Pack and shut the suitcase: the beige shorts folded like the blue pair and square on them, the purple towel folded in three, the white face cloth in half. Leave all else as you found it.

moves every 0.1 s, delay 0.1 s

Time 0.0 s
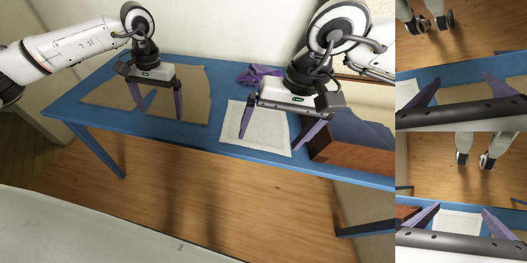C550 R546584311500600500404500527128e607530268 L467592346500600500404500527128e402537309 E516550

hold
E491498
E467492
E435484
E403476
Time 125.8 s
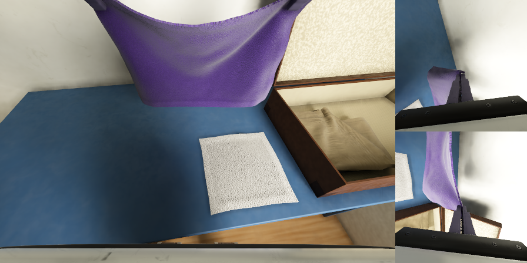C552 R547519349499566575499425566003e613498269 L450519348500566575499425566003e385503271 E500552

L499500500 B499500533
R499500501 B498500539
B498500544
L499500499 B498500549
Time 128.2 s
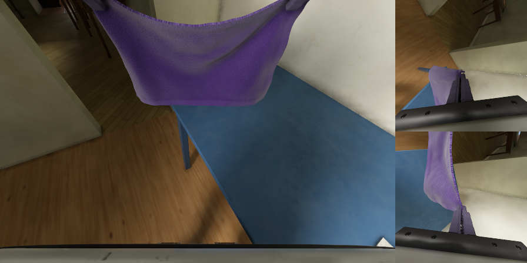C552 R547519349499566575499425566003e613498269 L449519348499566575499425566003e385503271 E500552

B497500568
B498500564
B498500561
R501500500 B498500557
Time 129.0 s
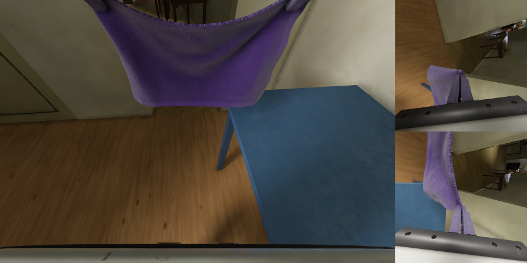C552 R547519349499566575499425566003e613498269 L449519348499566575499425566003e385503271 E500552

B499500531
B499501525
R501500500 B499500519
L501500500 B499500514
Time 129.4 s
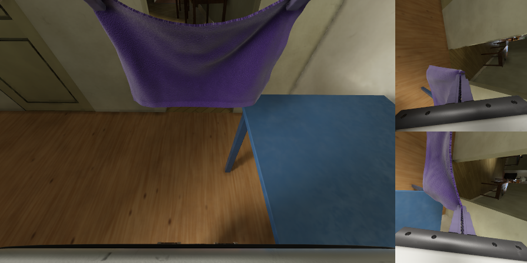C552 R547519349499566575499425566003e614498269 L449519348499566575499425566003e385503271 E500552

R502500499 B500500508
L501500501 B503500503
B513500500
B529500499
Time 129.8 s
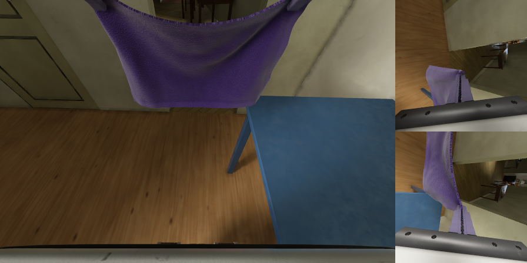C551 R547519349499566575499425566003e614498270 L450519348499566575499425566003e385503272 E500552

B543500500
B550500500
B550500500
R500499499 B543500500
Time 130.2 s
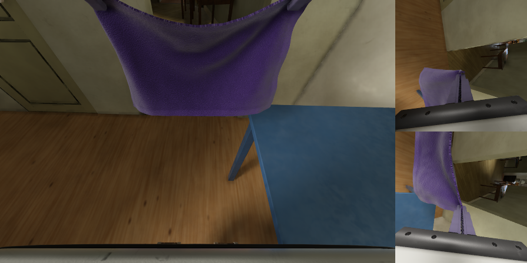C552 R547519349499566575499425566003e614498269 L450519348499566575499425566003e385502271 E500552

B530500501
B514500500
B502500497
B498500492
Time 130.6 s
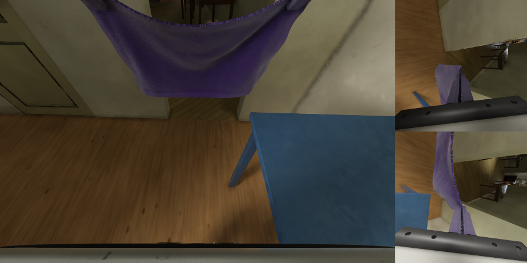C552 R547519349499566575499425566003e614498269 L450519348499566575499425566003e385502271 E500552

B499500485
B501500477
L501501501500501500500 B503500470
R501500499500501500500 B503500463
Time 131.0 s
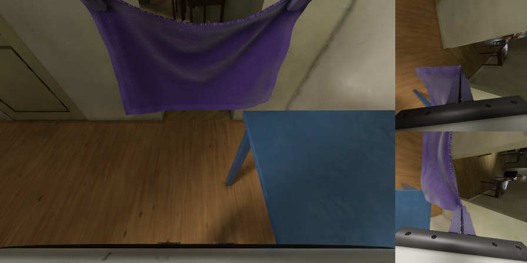C552 R547519349499566575499425566003e614498269 L450519348500566575499425566003e385503271 E500552

R501500500 B503500457
B503500452
B504500446
R501500500 B504500441
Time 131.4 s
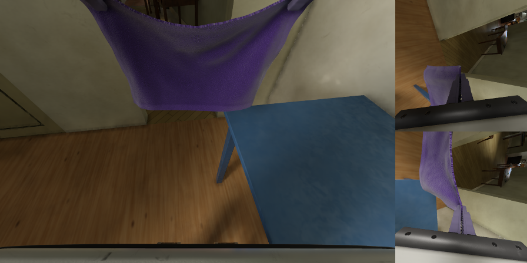C552 R548519349499566575499425566003e613498269 L450519348500566575499425566003e385503271 E500552

L501499500 B504500436
B504499432
B504499428
B504500425
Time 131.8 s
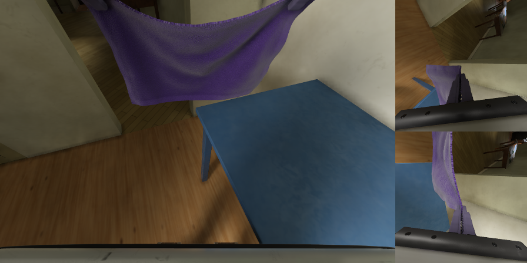C552 R548519349499566575499425566003e614498269 L450519348500566575499425566003e385503271 E500552

L500500500 B504500423
R500499499 L500500500 B505500421
B505500419
B505499418
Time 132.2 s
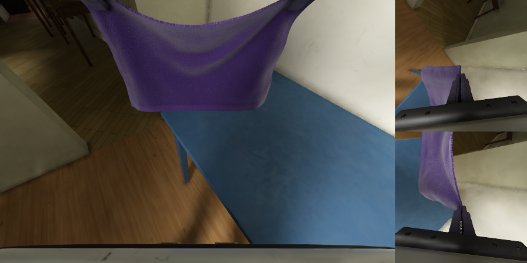C552 R548519349499566575499425566003e614498269 L450519348500566575499425566003e385502271 E500552

B505499419
B505500419
B505500420
B504500422
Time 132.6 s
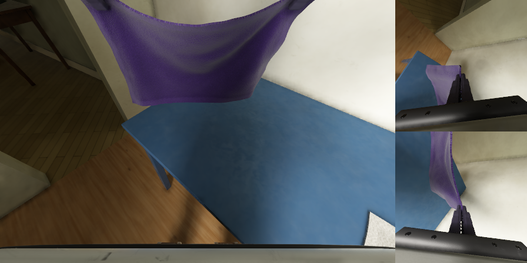C552 R548519349499566575499425566003e614498269 L450519348500566575499425566003e386502271 E500552

B504499425
B504499427
B504500430
B504500435
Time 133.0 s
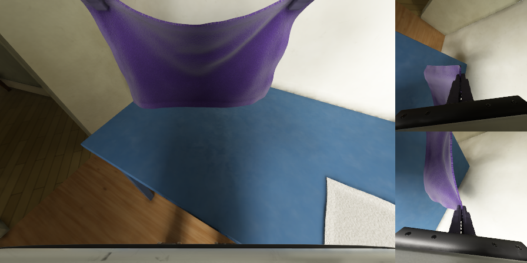C552 R548519349499566575499425566003e614498269 L450519348500566575499425566003e385502271 E500552

B504500440
B504500444
B503500449
R499500500 L499500499 B502500456
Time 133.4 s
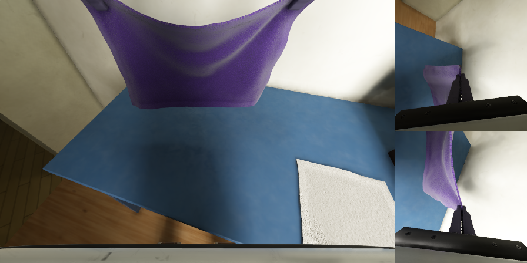C552 R548519349499566575499425566003e614498269 L450519348500566575499425566003e385502271 E500552

B502500462
R499500500 B502500468
B502500475
L499500500 B501500482
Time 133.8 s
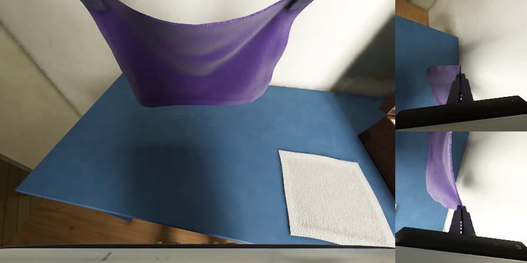C552 R548519349499566575499425566003e613498269 L450519348500566575499425566003e385503271 E500552

R499500500 B501500489
hold
L499500500
hold
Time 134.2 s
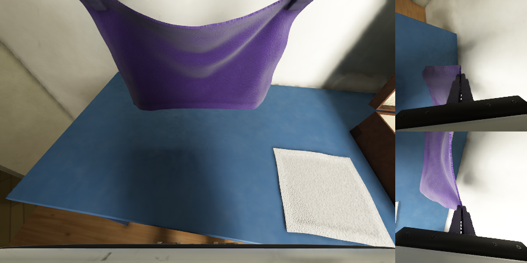C552 R548519349499566575499425566003e613498269 L450519348500566575499425566003e385503271 E500552

hold
hold
hold
hold
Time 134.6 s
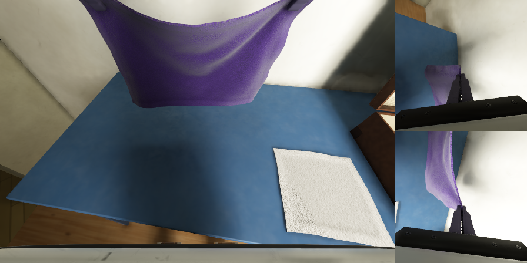C552 R548519349499566575499425566003e613498269 L450519348500566575499425566003e385503271 E500552

hold
hold
hold
hold
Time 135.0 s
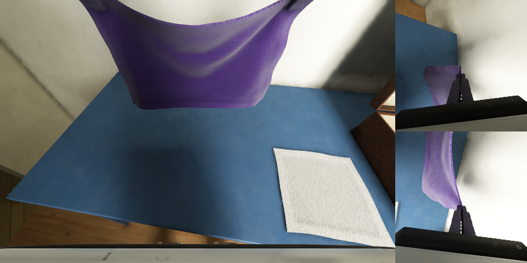C552 R548519349499566575499425566003e613498269 L450519348500566575499425566003e385503271 E500552

hold
hold
hold
hold
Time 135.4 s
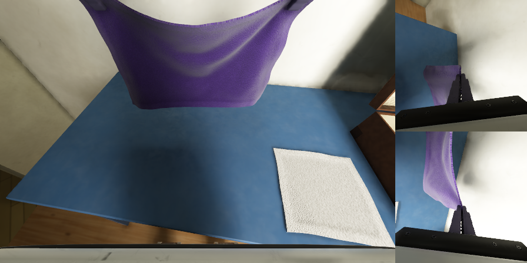C552 R548519349499566575499425566003e613498269 L450519348500566575499425566003e385503271 E500552

hold
hold
hold
hold
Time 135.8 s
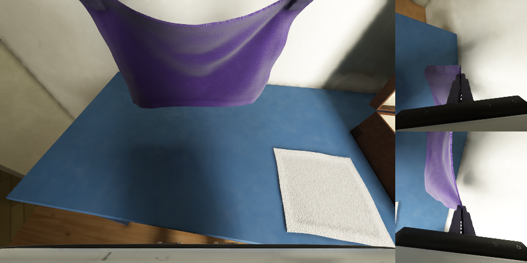C552 R548519349499566575499425566003e613498269 L450519348500566575499425566003e385503271 E500552

hold
hold
hold
hold
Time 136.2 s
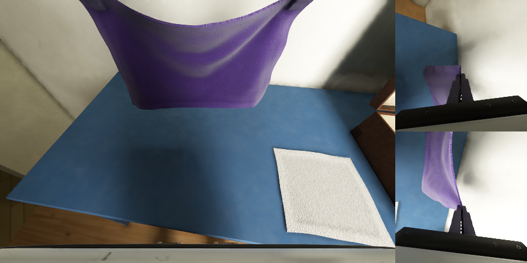C552 R548519349499566575499425566003e613498269 L450519348500566575499425566003e385503271 E500552

hold
hold
hold
hold
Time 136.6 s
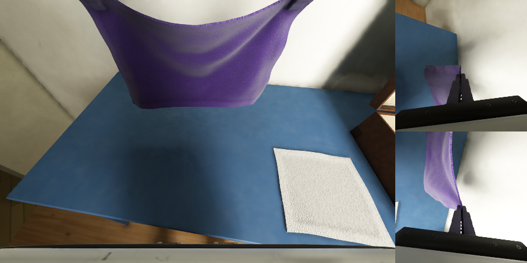C552 R548519349499566575499425566003e613498269 L450519348500566575499425566003e385503271 E500552

hold
hold
hold
hold
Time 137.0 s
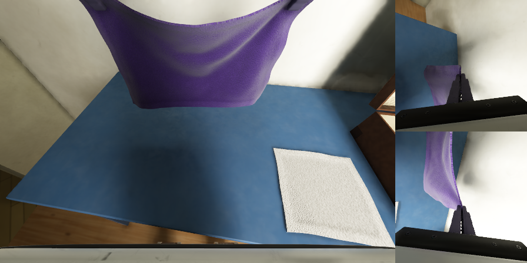C552 R548519349499566575499425566003e613498269 L450519348500566575499425566003e385503271 E500552

hold
hold
hold
hold
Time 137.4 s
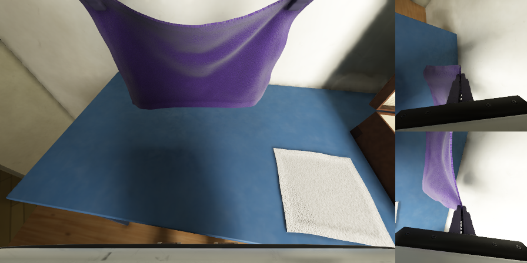C552 R548519349499566575499425566003e613498269 L450519348500566575499425566003e385503271 E500552

hold
hold
hold
hold
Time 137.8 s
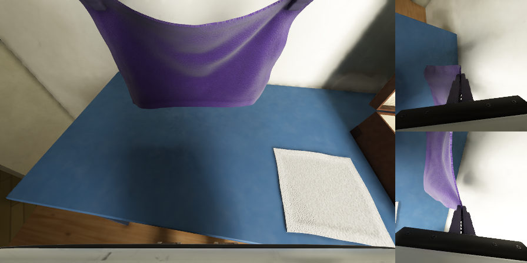C552 R548519349499566575499425566003e613498269 L450519348500566575499425566003e385503271 E500552

hold
R501500508 L500500508
R501501516 L500501516
R501503523 L501503524
R502504527 L501504528
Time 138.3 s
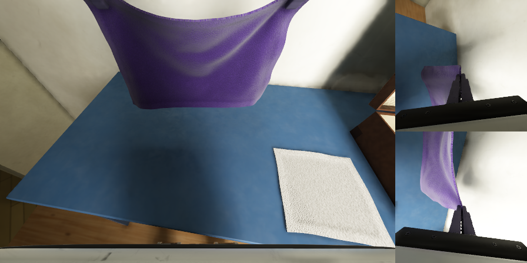C552 R548520355499566575499425566003e612498272 L450520354500566575499425566003e387503274 E500552

R503505529 L500505530
R502506530 L500506530
R501508530 L500508530
R502509529 L500509530
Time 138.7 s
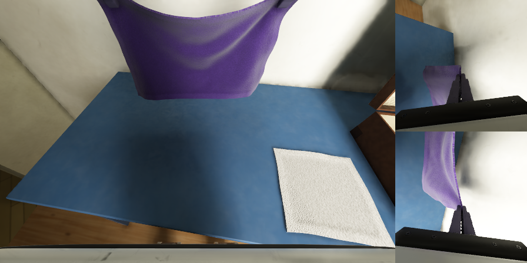C552 R549523368499566575499425566003e608501277 L450523368500567575499425567003e391505279 E500552

R502510529 L500510529501500501500e510502509
R501510528 L500511528
R501512527e490503510 L500511527
R501515526 L499514526
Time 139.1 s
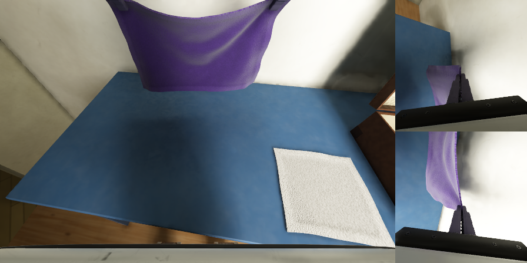C552 R549528381500566575499425566003e603503282 L450527381499566575500425566003e396507284 E500552

R500518523 L499518523
R500522518 L499522518
R500525506 L500525506
R500527494 L500528494
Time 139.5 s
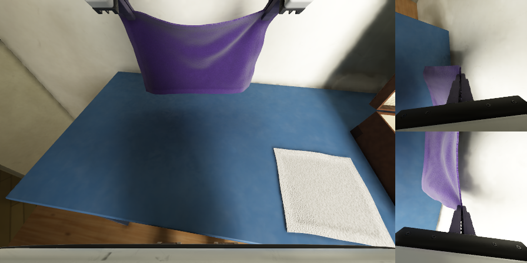C552 R549537388499566575499425566003e602507285 L449537388499566575500425566003e397512286 E500552

R501527486 L500527486
R501525483 L499526483
R501525482499501501500 L500525481498500500500
R500524481 L500524481e489505493
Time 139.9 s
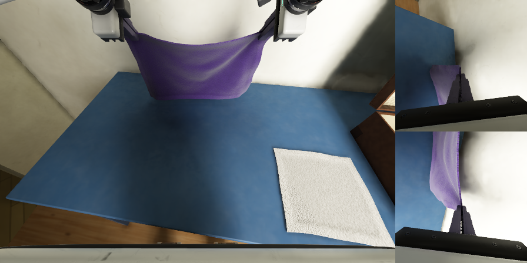C552 R550549382499566575500425566003e608511283 L449549381499566575500425566003e392517284 E500552

R500523479498500500500 L500523480498500500500
R500522478497500500500 L500522478498500500500
R500521477 L500521476498500500500
R500520476498500500500 L499520476498500500500
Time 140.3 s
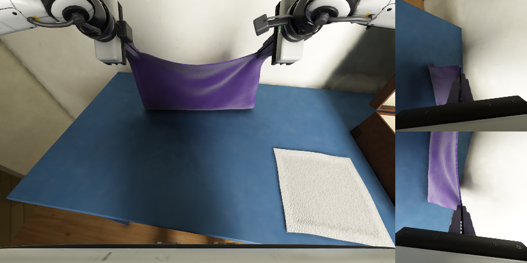C552 R549559372499568574500426568003e612515280 L449559371499568574499426568003e387520281 E500552

R500520476497500500500 L500521476497501500500
R500521476497500500500e506503494 L500521477497501500500
R500522477496500500500e506502494 L500522476496500501500
R500521476495500500500 L500521476495501501500
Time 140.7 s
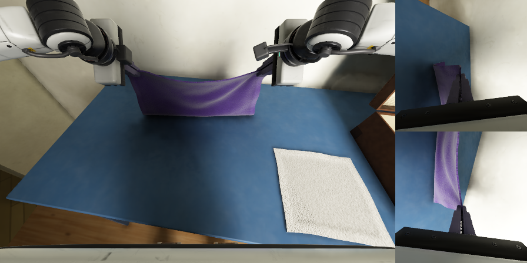C552 R549568361499571571500429571003e616517277 L449568361500571571500429571003e383523278 E500552

R500522475495500500500 L500521476494501500500e494502494
R500521476495500500500 L500522476494501500500e494502494
R500521476494501500500 L500521476495501500500
R500521476494501500500 L500521475495501500500
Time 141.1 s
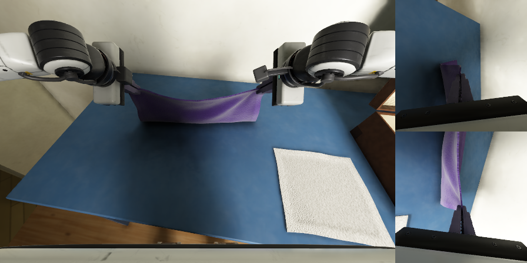C552 R550578350500576565500435576003e618519275 L449578350501576565501435576003e380525275 E500552

R500522475494500500500 L500522475494501500500
R500522475494500500500 L500522475494502500500
R500522475494500500500 L500522475494502501500
R500522476494500500500 L499521476494501501500
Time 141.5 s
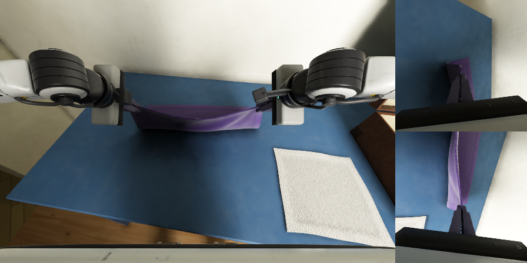C552 R550587339500581559500441581003e620522274 L449587339502581559503441581003e378528272 E500552

R500521476494500500500 L500522476493502500500e496503495
R500521476494500500500 L500522476493502500500e497503496
R500521476494500500500 L500520476494502500500e496505495
R500521476494500500500 L500521475494502500500e496506495
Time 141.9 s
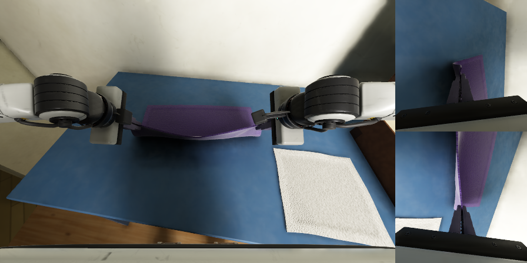C552 R550597328500586552500448586003e621526273 L449597328503586551506449586003e376531270 E500552

R500522475494500500500 L500521475494502501500e499506498
R500521474493500500500 L500521475494501501500
R500521474493500500500 L500521474493501501500
R500520475494500500500e500505500 L499520475493502501500
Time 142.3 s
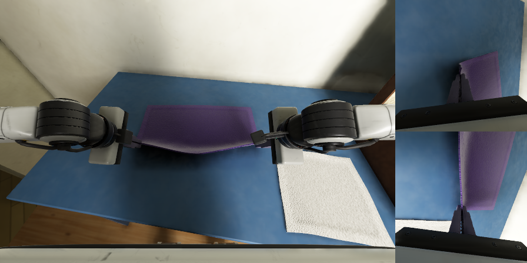C552 R550607317500590543500457590003e622529273 L449607317503590543508457590003e375534269 E500552

R500518477494500500500e501503500 L500519476494502500500
R499516479494500500500 L500516479495502500500
R500513484495500500500 L500512483496501501500
R500508489 L500508490497500500500
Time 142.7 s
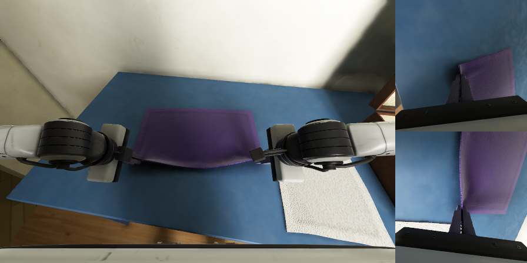C552 R550614308500593536500464593003e622531273 L449614307504593536510464593003e375537268 E500552

R500504494 L500504495498500500500
R500501498499500500500
hold
hold
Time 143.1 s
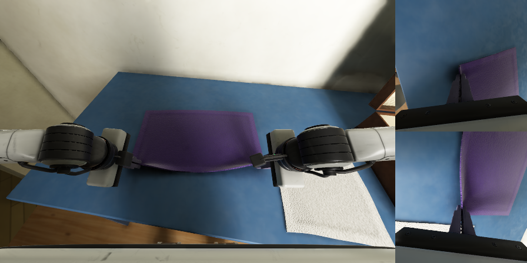C552 R550615307500594535500465594003e622532273 L449615306504594535510465593003e374537268 E500552

hold
R500500500500500500533 L500500500501500500533
hold
hold
hold
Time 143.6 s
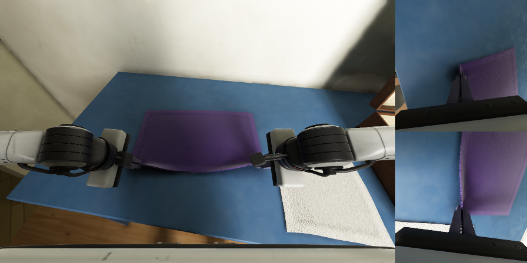C552 R550615307500594535500465594003e622532273 L449615306504593536510464593003e374537268 E500552

hold
hold
R500499500 L500499500499501500500
R500494498498500500500 L501494499497504500500
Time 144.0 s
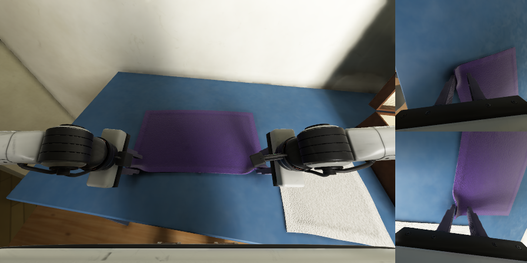C552 R550615307500594535500465594036e622531273 L449615306504594535511465593036e374537268 E500552

R500489497495500500505 L501488498496507501505
R500483498493500500500 L500482498494510502500
R500479499492500500503e499493499 L499479499493513502503e499483498
R500477501494500500500e499486499 L500477501494514502500
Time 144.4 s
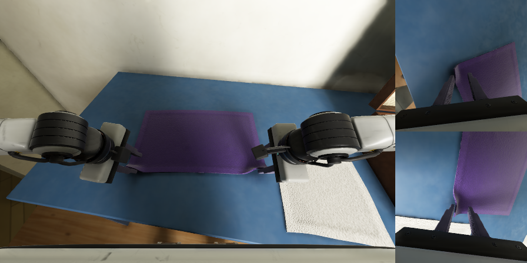C552 R550609306500596527500473596044e622528272 L449608305506596527523472593044e374532267 E500552

R500478503496500500500e499483499 L501477502495515503500
R499481505497501501500 L500482502496516503500
R497485506498503504503 L499489502497515502503
R489487511500507507500 L499494501498514502500
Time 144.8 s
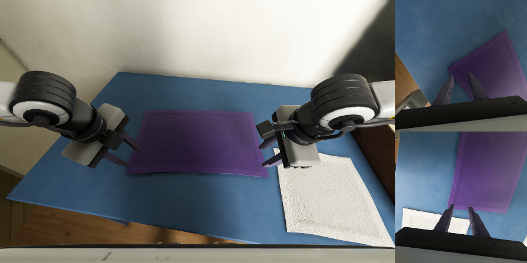C552 R549599307499598521501479598047e622523271 L449600306507598519546480587047e374527267 E500552

R479488515502510510500 L498497500499514502500
R469490519503511511500 L497498499500513502500
R462491521502511510500 L497499499500512502500
R460493521502510509500e478495524 L497499499500511501500
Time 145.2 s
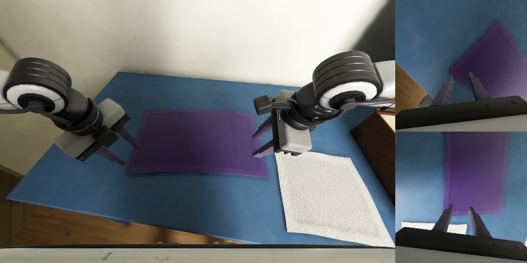C552 R539594314488596524519478596047e617522277 L448598306508598516563483576047e374527266 E500552

R460494521502508509503e477496522 L496500499500510501503
R460495521503508509500e477499521 L497500498500510501500
R459496521503508509504 L498499499499510502504
R459496521502508508500 L498499499499510502500
